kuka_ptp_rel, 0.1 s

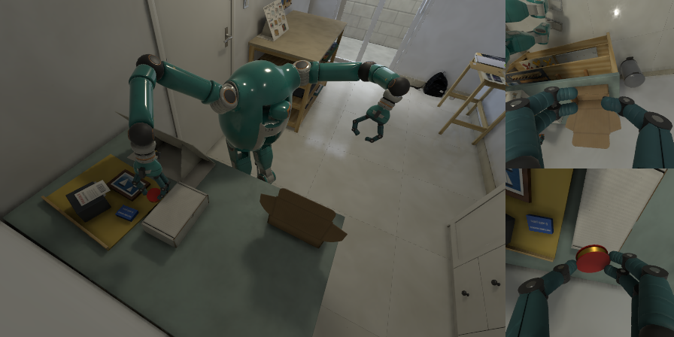R joints 56 135 -70 97 -61 63 111, 256 -677 1069, 17 -16 -97, 67 74 -1, 42, tips 0 -27 145, 12 35 147, -12 29 147. L joints 99 66 -64 85 -62 87 57, 509 161 1137, 1 -42 -91, 98 19 -7, 30, tips 0 24 129, 12 -23 131, -12 -23 131. Torso joints 478. Base. Camera 838 -715 1794, -50 43 -75, 58 81 7

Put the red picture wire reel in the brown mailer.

R: PTP_REL {A1 -0.06, A2 -0.95, A3 3.68, A4 1.64, A5 -0.36, A6 2.08, A7 1.13}
R: GRIP(27.3)
L: GRIP(30.1)
